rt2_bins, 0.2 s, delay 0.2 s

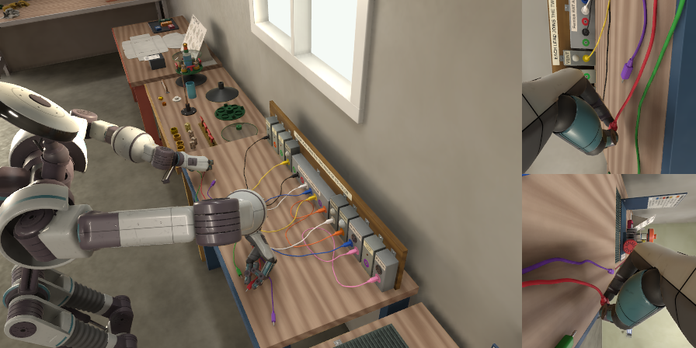R 595 -296 41, -65 -44 -63, 54 -84 3, 0, tips 21 43 153, 24 72 155, 9 54 88. L 618 416 41, 40 66 -63, -87 50 -3, 0, tips 21 -44 153, 24 -73 156, 9 -54 87. Base. Camera 375 -1187 1194, 24 76 -61, 93 -35 -7

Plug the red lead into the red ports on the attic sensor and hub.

0 128 128 128 128 128 128 255 128 128 128 128 128 128 128 128 126 128 128 128 128 128 128 255 128 128 128 128 128 128 128 128 127 128 128 128
